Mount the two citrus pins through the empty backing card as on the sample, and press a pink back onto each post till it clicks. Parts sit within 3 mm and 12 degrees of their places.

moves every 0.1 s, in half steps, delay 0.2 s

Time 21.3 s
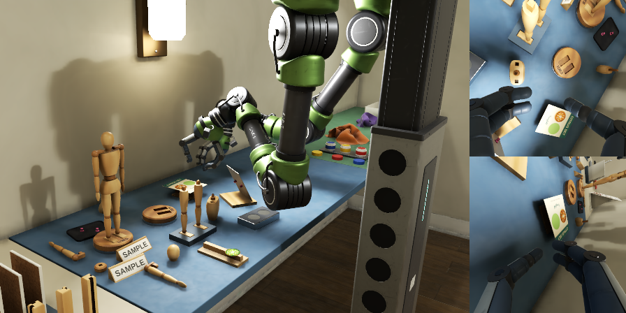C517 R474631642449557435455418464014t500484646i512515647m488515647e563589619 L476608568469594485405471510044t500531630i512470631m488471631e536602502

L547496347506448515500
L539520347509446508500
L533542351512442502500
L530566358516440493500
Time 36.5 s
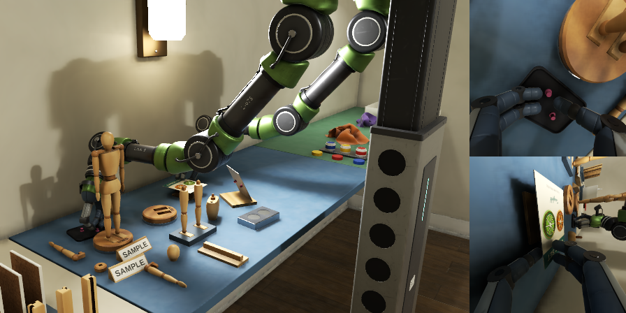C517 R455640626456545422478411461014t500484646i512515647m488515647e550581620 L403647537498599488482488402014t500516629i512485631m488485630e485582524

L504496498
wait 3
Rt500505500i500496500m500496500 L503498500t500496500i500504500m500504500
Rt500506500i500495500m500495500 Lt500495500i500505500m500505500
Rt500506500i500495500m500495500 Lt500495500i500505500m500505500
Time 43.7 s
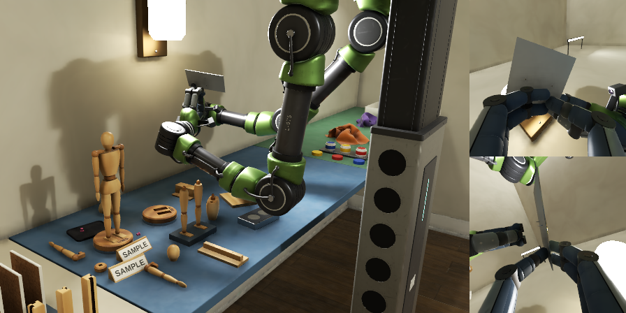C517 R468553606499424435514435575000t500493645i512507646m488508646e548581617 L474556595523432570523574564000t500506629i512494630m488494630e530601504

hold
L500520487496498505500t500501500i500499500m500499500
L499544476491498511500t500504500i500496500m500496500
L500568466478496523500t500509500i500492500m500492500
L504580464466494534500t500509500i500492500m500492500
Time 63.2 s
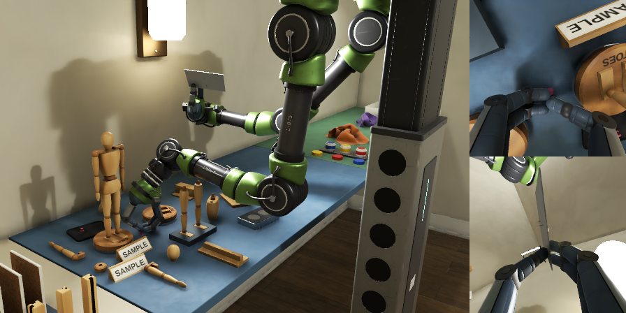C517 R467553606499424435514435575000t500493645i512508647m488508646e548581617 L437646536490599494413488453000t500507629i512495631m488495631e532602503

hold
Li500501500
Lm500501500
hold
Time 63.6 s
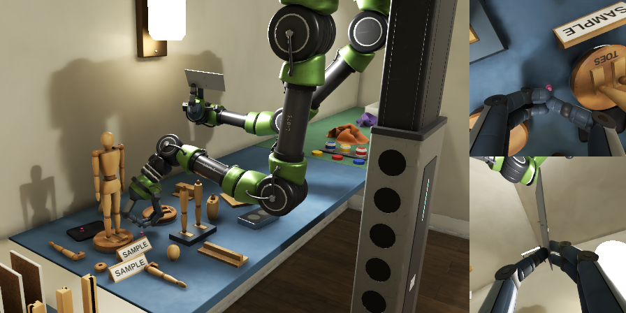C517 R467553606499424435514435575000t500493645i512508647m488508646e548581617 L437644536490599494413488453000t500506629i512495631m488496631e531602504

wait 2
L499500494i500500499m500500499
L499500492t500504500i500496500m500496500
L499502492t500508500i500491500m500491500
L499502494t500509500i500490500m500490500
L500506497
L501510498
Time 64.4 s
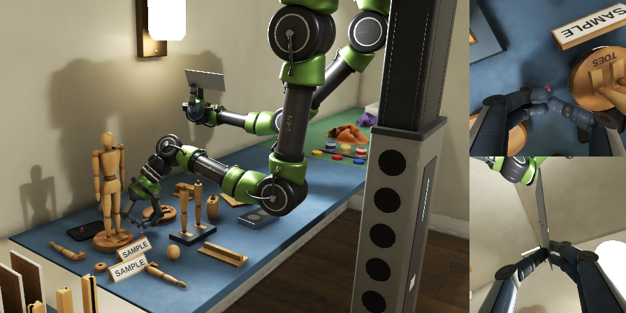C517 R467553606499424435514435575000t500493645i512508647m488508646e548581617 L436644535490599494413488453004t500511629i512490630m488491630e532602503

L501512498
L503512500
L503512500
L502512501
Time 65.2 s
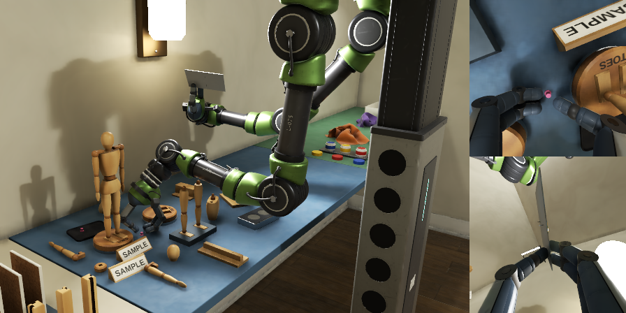C517 R467553606499424435514435575000t500493645i512508647m488508646e548581617 L436648535490599494413488453014t500516629i512485630m488485630e532602503

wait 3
Lt500496500i500504500m500504500
Lt500495500m500505500
Lt500495500i500505500
Lt500495500i500505500m500505500
Lt500495500i500505500m500505500
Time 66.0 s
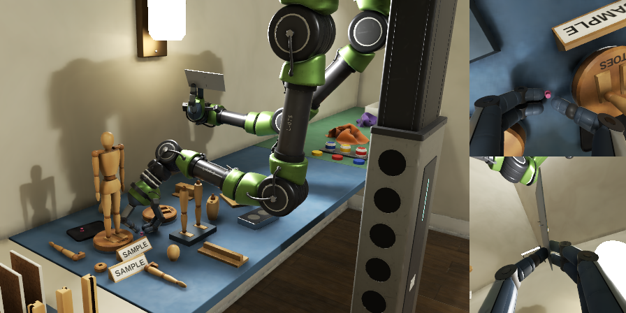C517 R467553606499424435514435575000t500493645i512508647m488508646e548581617 L436648535490599494413488453006t500512629i512488630m488489630e532602503

Lt500495500i500505500m500505500
Lt500496500i500505500m500504500
L503494500t500499500i500501500m500501500
L503490500t500500499i500500499
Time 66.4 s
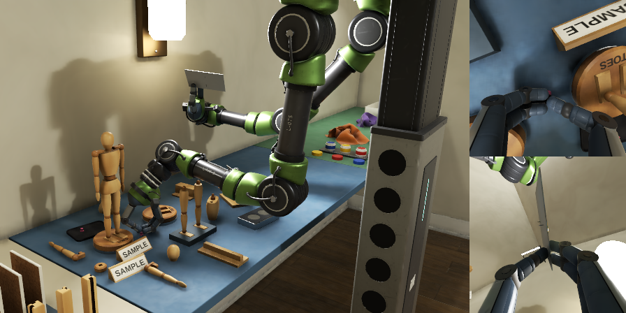C517 R467553606499424435514435575000t500493645i512508647m488508646e548581617 L436648535490599494413488453000t500506629i512493631m488494630e532602503

Ri500495497m500494497 L503480500t500498499i500501499m500501500
L501474498
L501476498t500499500i500501500
hold
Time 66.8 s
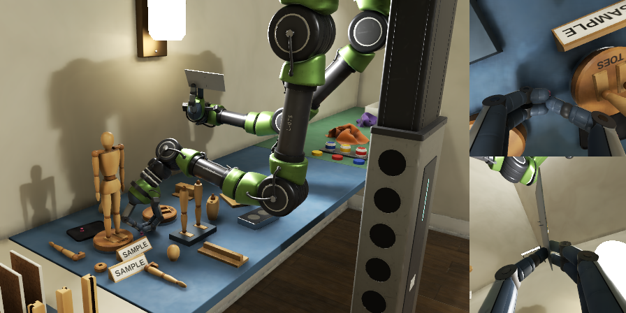C517 R467553606499424435514435575000t500493645i512507646m488508646e548581617 L436645535490599494413488453000t500505629i512494630m488495631e532602503

L503494500
hold
hold
hold
hold
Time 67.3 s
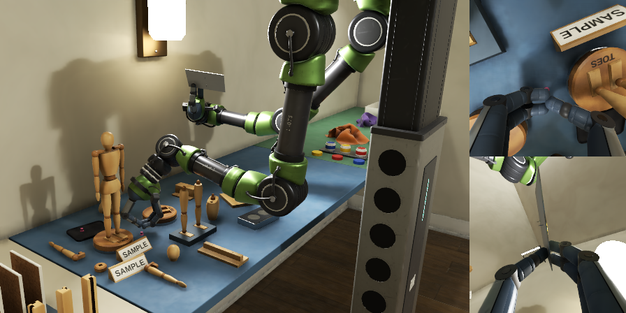C517 R467553606499424435514435575000t500493645i512507646m488508646e548581617 L436644535490599494413488453000t500505629i512494630m488495631e532602503

L502500501m500500499
L502502504t500504500i500496500m500496500
Lt500509500i500492500m500492500
L502502504t500510500i500491500m500491500
L502506501
L502510501
L501512498
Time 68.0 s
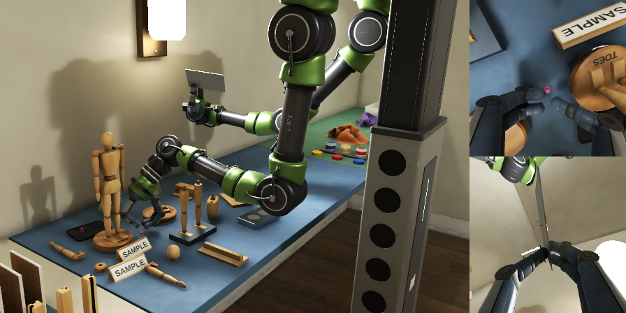C517 R467553606499424435514435575000t500493645i512507646m488508646e548581617 L436644536490599494413488453011t500515629i512486630m488487630e531602504

L501514498
L501512498
L503512500
hold
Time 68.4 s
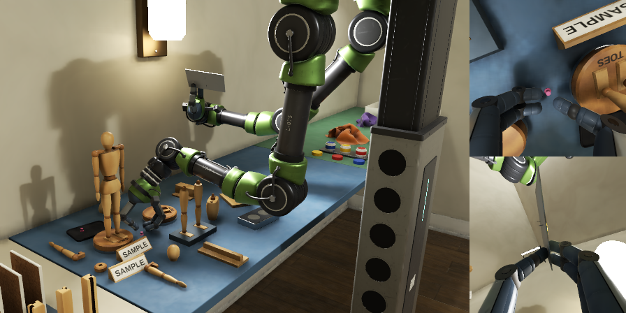C517 R467553606499424435514435575000t500493645i512507646m488508646e548581617 L436647536490599494413488453014t500516629i512485630m488485630e531602503

L503504500
hold
hold
hold
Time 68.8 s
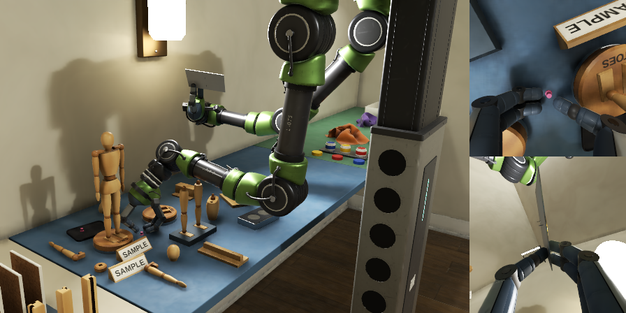C517 R467553606499424435514435575000t500493645i512507646m488508646e548581617 L436648536490599494413488453014t500516629i512485630m488485630e532602503

hold
hold
hold
L501498498
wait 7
Lt500495500i500505500m500505500
hold
L500498500i500505500m500505500
Ri500496499 Lt500495500i500505500m500505500
Lt500495500i500505500m500505500
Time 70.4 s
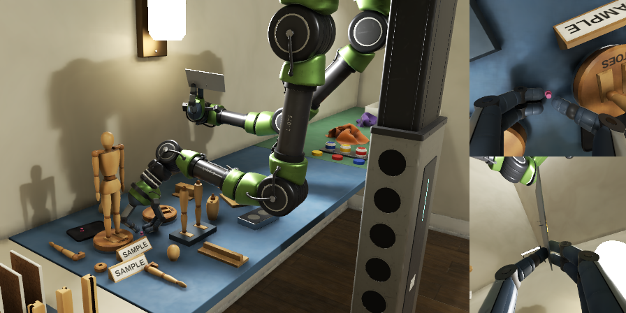C517 R467553606499424435514435575000t500493645i512507646m488508646e548581617 L436648536490599494413488453006t500512629i512488631m488489631e532602503

L503498500t500495500i500505500m500505500
Lt500499500i500501500m500501500
L503498500t500499499i500501499m500500499
Li500502499m500501500
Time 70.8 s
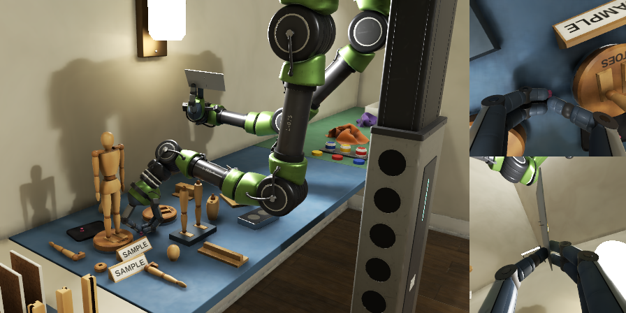C517 R467553606499424435514435575000t500493645i512508646m488508646e548581617 L436648536490599494413488453000t500508630i512493631m488494631e532602503

Lm500501500
Lt500499500
hold
hold
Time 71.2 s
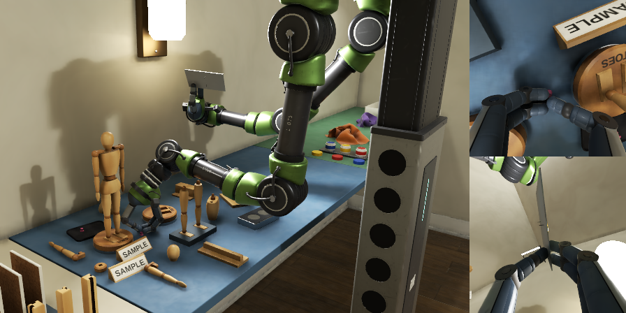C517 R467553606499424435514435575000t500493645i512508646m488508646e548581617 L436648536490599494413488453000t500508629i512493631m488495630e532602503

hold
L501498498
L503494500
L503490500
L503486500
L501480498
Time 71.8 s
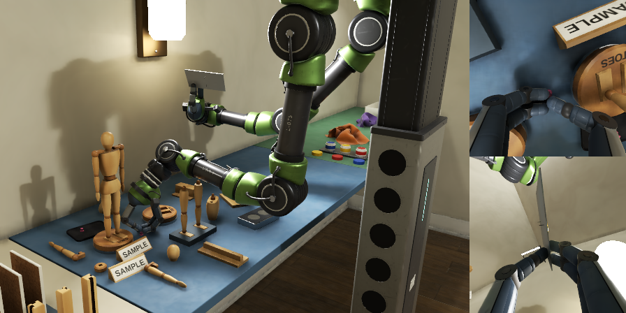C517 R467553606499424435514435575000t500493645i512508646m488508646e548581617 L436647536490599494413488453000t500508630i512493631m488495630e532602503

L500478500
L500480500
hold
hold
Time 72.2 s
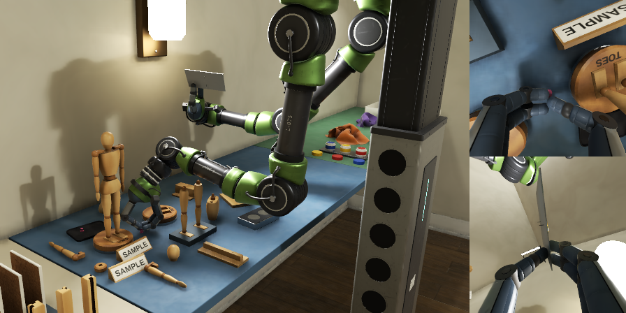C517 R467553606499424435514435575000t500493645i512508646m488508646e548581617 L436645536490599494413488453000t500508630i512493631m488495630e531602504

hold
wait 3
L503478505504500498500
L504456517512498495500
L511436540527494486500
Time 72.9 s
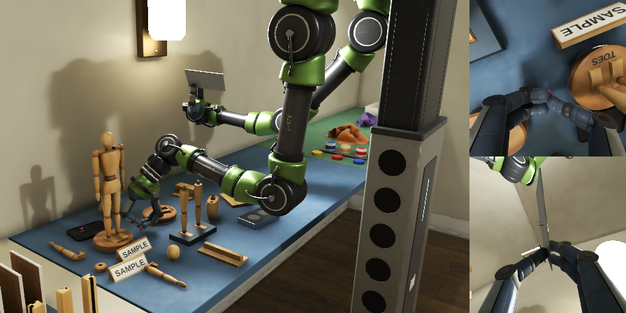C517 R467553606499424435514435575000t500493645i512508646m488508646e548581617 L436644536490599494413488453000t500508630i512493631m488495630e531602504

L517428561542492478500
L524422577554490470500
L533418582561490465500
L540412580563490462500
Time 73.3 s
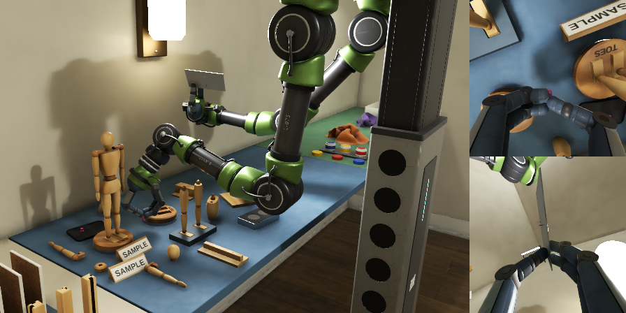C517 R468553606499424435514435575000t500493645i512508646m488508646e548581617 L438634543498600510414503449000t500508630i512493631m488495630e526601506

L548408574565492460500
Ri500495497 L554406563566492459500
L560406556566492459500
L562412547566490456500
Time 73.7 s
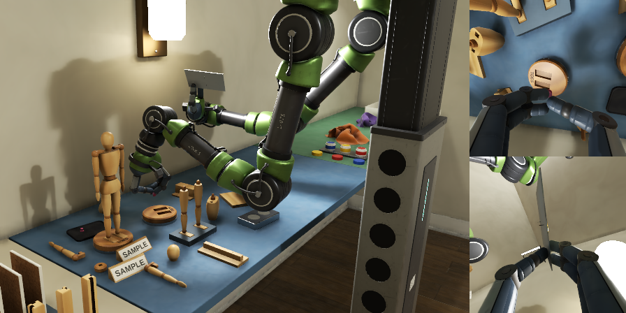C517 R467553606499424435514435575000t500493645i512508646m488508646e548581617 L445620557516589543421538452000t500508630i512493631m488495630e521600508

L565418544564488454500
L565426541563488453500
L565430544563488453500
L560434547563488453500
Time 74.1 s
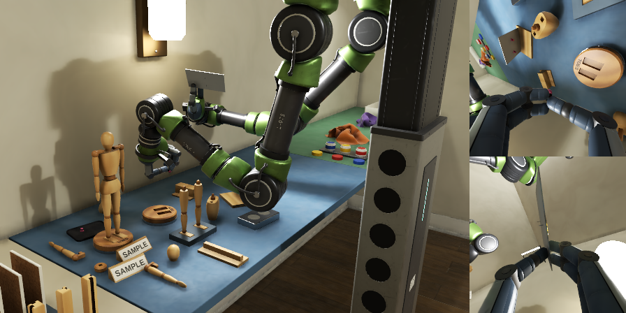C517 R467553606499424435514435575000t500493645i512507646m488508646e548581617 L455606565531562572436570467000t500508630i512493631m488495630e521600506

L557436550563488453500
L552436554563490453500
L549434554561492452500
L542430553562496450500
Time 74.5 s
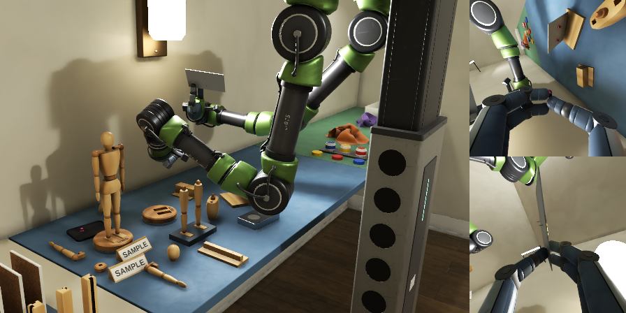C517 R467553605499424435514435575000t500493645i512507646m488508646e548581617 L464595574537525590459591492000t500508630i512493631m488495630e527601503

L536428551561498449500
L528424547561500449500
L524422543558500449500
L518418538558502449500
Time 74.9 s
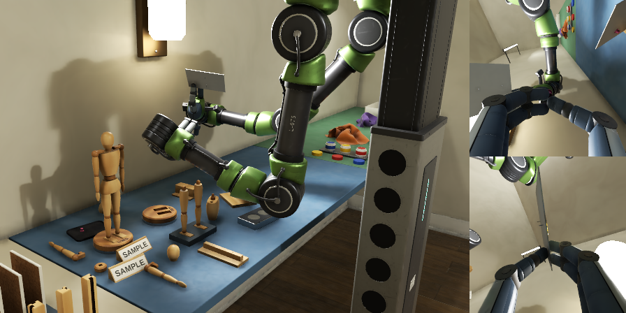C517 R468553606499424435514435575000t500493645i512507646m488508646e548581617 L471582583535483592485596523000t500508630i512493631m488495630e532602502

L515416536555504450500
L510418535548504454500
L507420535538504464500
L507432535525504476500
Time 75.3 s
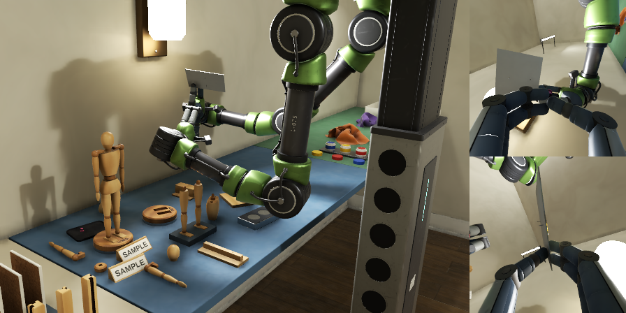C517 R467553606499424435514435575000t500493645i512507646m488508646e548581617 L473568589526447580511584552000t500508630i512493631m488495630e534602501

L507444532
L508464522
hold
hold
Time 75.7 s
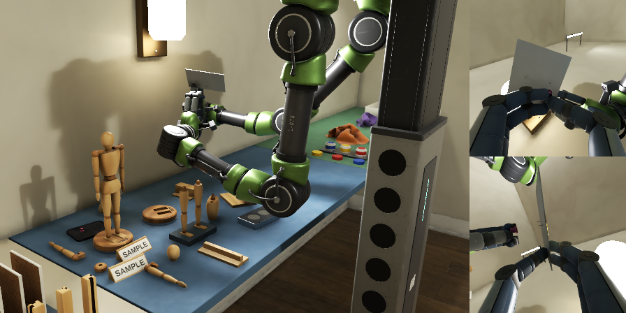C517 R467553606499424435514435575000t500493645i512507646m488508646e548581617 L474557594520433572523574563000t500508630i512493631m488495630e532602503

hold
hold
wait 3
L511498509
L517498517
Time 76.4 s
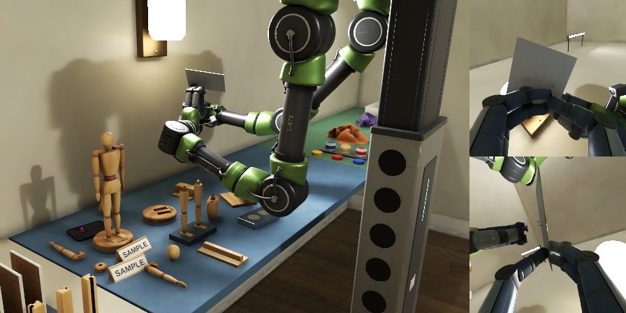C517 R468553606499424435514435575000t500493645i512507646m488508646e548581617 L474556595520433571523574563000t500508630i512493631m488495630e532602503

L516494521
L510492522
L504490517
L501492511
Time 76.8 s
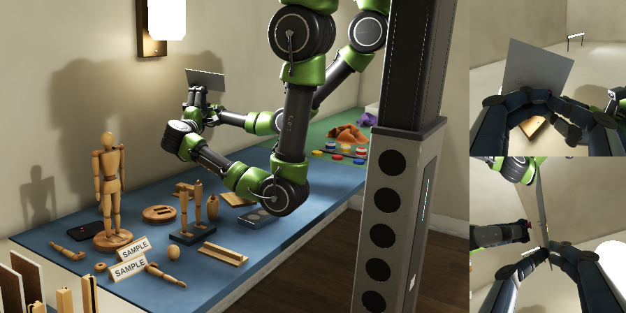C517 R468553606499424435514435575000t500493645i512507646m488508646e548581617 L476555598520433571523574563000t500508630i512493631m488495630e532602503

L499494507
L499494504
hold
L503496500
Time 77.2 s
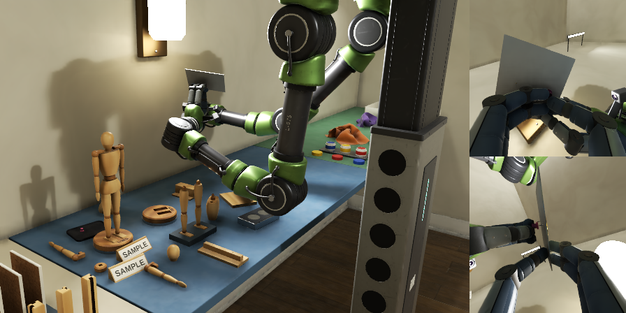C517 R467553606499424435514435575000t500493645i512507646m488508646e548581617 L476554600520433571523574563000t500508630i512493631m488495630e531601504

L504496498
Ri500496499 L507498498
hold
L504502501
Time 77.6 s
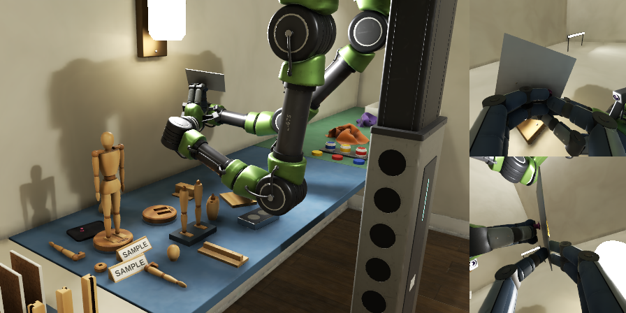C517 R468553606499424435514435575000t500493645i512508646m488508646e548581617 L476554600520433571523574563000t500508630i512493631m488495630e531601504

hold
L500500503
L497498500
L497496497
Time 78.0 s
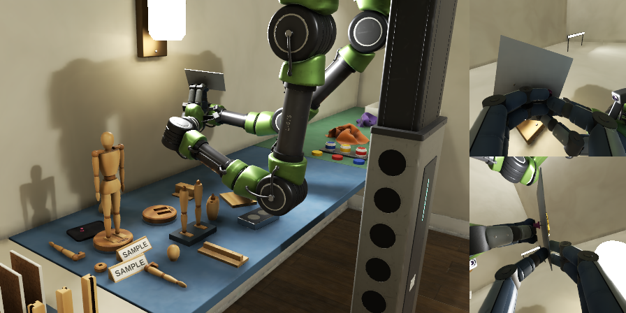C517 R468553606499424435514435575000t500493645i512508646m488508646e548581617 L476554600520433571523574563000t500508630i512493631m488495630e531601504

L499502494
L502506491
hold
hold
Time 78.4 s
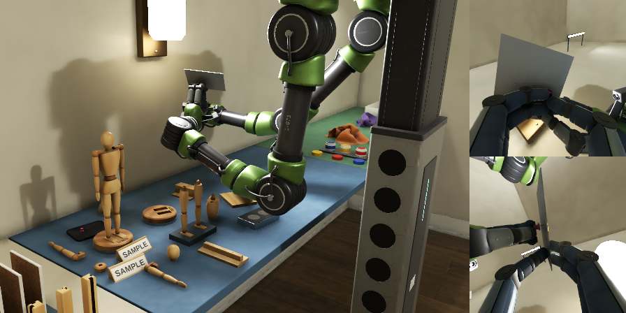C517 R467553606499424435514435575000t500493645i512508646m488508646e548581617 L475555600520433571523574563000t500508630i512493631m488495630e531601504

hold
hold
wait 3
L505496497
L507494495
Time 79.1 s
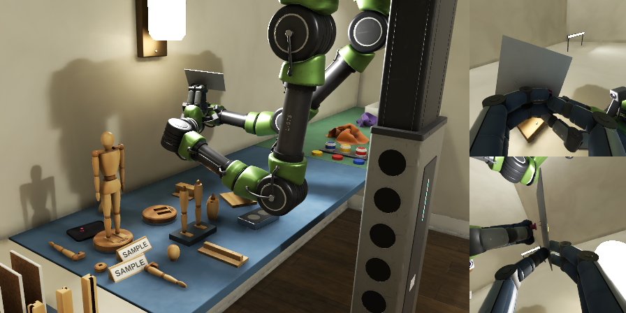C517 R467553606499424435514435575000t500493645i512508646m488508646e548581617 L475555600520433571523574563000t500508630i512493631m488495630e531602504

L505494497
L503494500
L500492503
L501492506
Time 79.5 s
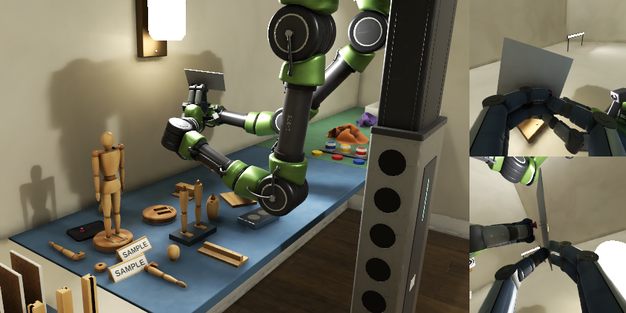C517 R468553606499424435514435575000t500493645i512508646m488508646e548581617 L476555599520433572523574563000t500508630i512493631m488495630e532602504

L500494503
L502494501
L504496498
hold
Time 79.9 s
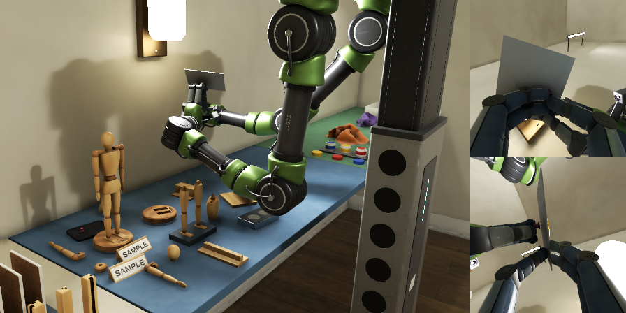C517 R467553606499424435514435575000t500493645i512508646m488508646e548581617 L476554600520433571523574563000t500508630i512493631m488495630e531601504

L507500498
L504502501
L503502503
L500502503
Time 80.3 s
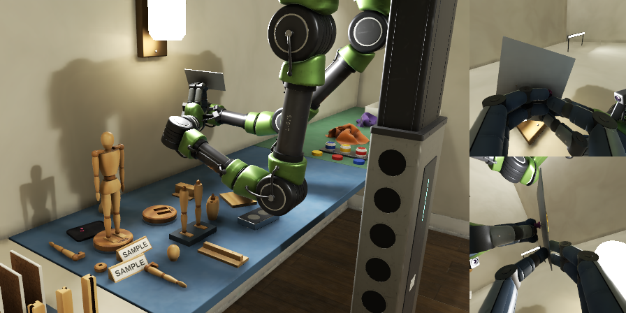C517 R468553606499424435514435575000t500493645i512508646m488508646e548581617 L476554600520433571523574563000t500508630i512493631m488495630e531602504

L497498500
Ri500495498 L497496497
L499494494
L505496494
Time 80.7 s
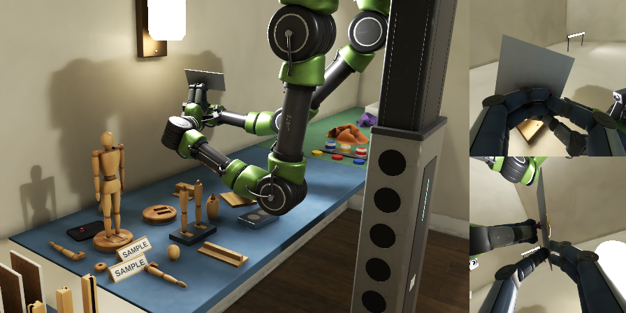C517 R468553606499424435514435575000t500493645i512508646m488508646e548581617 L476554600520433571523574563000t500508630i512493631m488495630e531601504

L508498496
L508500499
L506502502
L502502504
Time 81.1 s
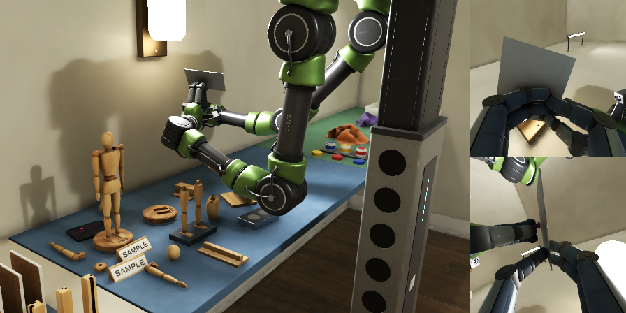C517 R468553606499424435514435575000t500493645i512508646m488508646e548581617 L476554600520433571523574563000t500508630i512493631m488495630e531602504

L497502503
L496500502
L498502496
L501504490
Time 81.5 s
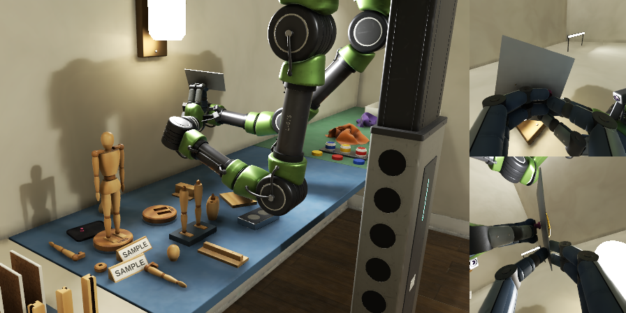C517 R467553606499424435514435575000t500493645i512508646m488508646e548581617 L476554600520433571523574563000t500508630i512493631m488495630e531601504

L503504490
hold
hold
hold
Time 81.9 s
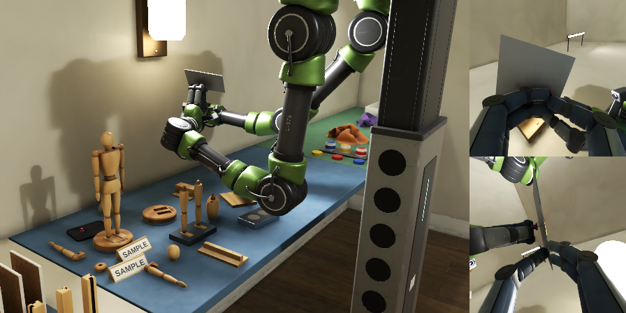C517 R468553606499424435514435575000t500493645i512507646m488508646e548581617 L476555599520433571523574563000t500508630i512493631m488495630e531602504

hold
hold
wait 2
L503500497
hold
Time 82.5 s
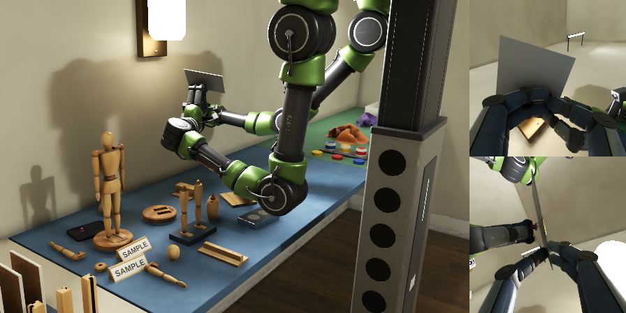C517 R467553606499424435514435575000t500493645i512507646m488508646e548581617 L476555599520433571523574563000t500508630i512493631m488495630e531602504

hold
L503498500i500501500
L503496503t500501500i500500499
Lt500502500i500498500m500498500
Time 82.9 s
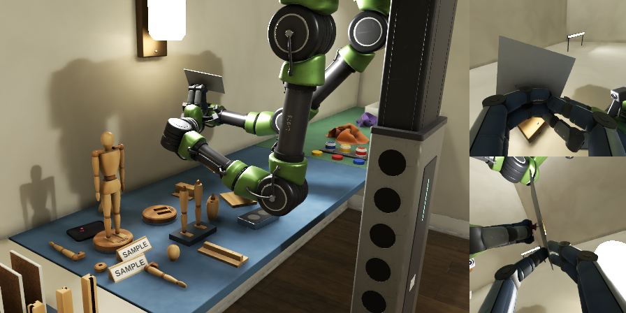C517 R468553606499424435514435575000t500493645i512506646m488508646e548581617 L476555599520433571523574563000t500508630i512493631m488495630e532602504

L504500498t500503500i500497500m500497500
L499514486t500507500i500493500m500492500
L493534474496498502500t500507500i500493500m500491500
L479556469482492506500
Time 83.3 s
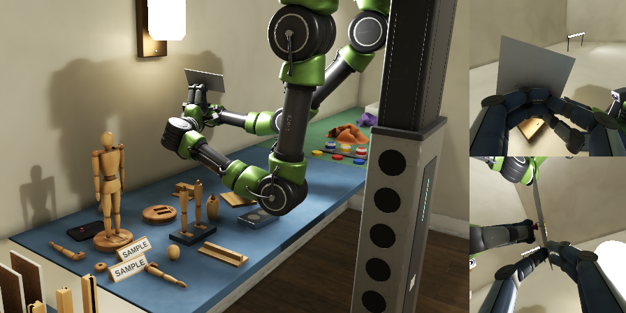C517 R467553606499424435514435575000t500493645i512507646m488508646e548581617 L476555599520433571523574563001t500510630i512491631m488493630e532602503

L465574471466486513500
L454584474448480519500
L447588476438478524500
L441588474431476526500
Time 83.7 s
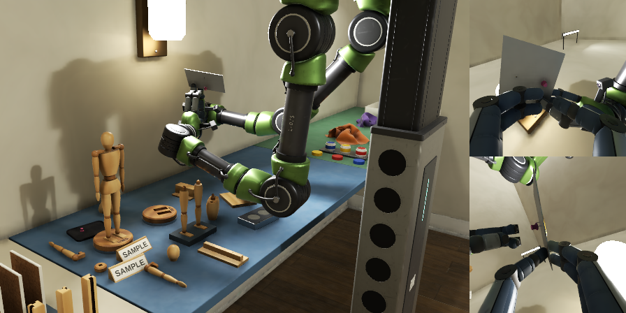C517 R468553606499424435514435575000t500493645i512507646m488508646e548581617 L472564595519442579517581556014t500516630i512485631m488485630e533602502

L438584471430476528500
L433582468429476526500
L431576464427478528500
L425574458427480528500
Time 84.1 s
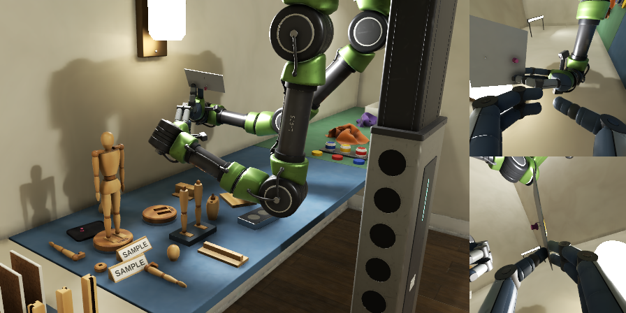C517 R467553606499424435514435575000t500493645i512507646m488508646e548581617 L462579591513478597499597523014t500516630i512485631m488485630e531602503

L422570456427482528500
L416568454427484525500
L412564455425486524500
L405564457424488520500
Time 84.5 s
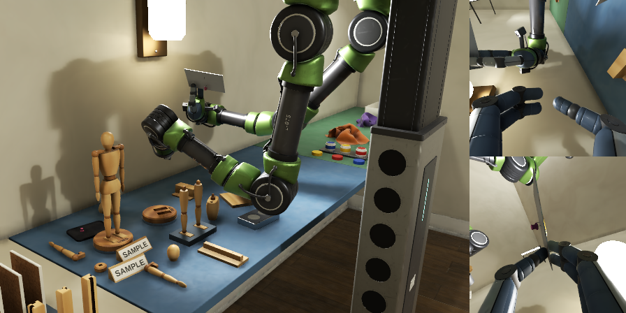C517 R467553606499424435514435575000t500493645i512507646m488508646e548581617 L449593585503518598483597482014t500516630i512485631m488485630e523601505

L400564458422490516500
L394568458420494511500
L388570456420496506500
L386572449419496503500
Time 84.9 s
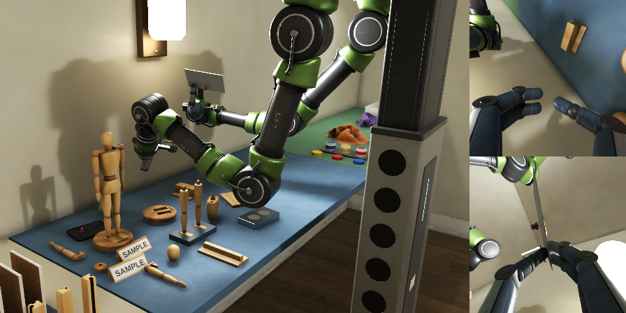C517 R467553606499424435514435575000t500493645i512507646m488508646e548581617 L434605577493557582476579443014t500516630i512485631m488485630e511597512

L385572441420494499500
L390572426420494496500
L394570412420494493500
L403566395424494491500
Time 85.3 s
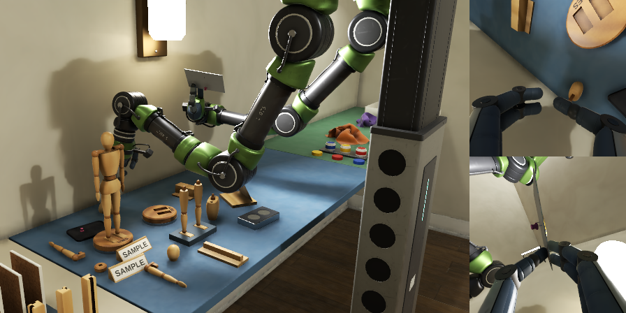C517 R467553606499424435514435575000t500493645i512507646m488508646e548581616 L415617568491586550477547415014t500516630i512485631m488485630e495589521

L414562384428496492500
L431556383437496491500
L448552391447498492500
L466550416463498495500
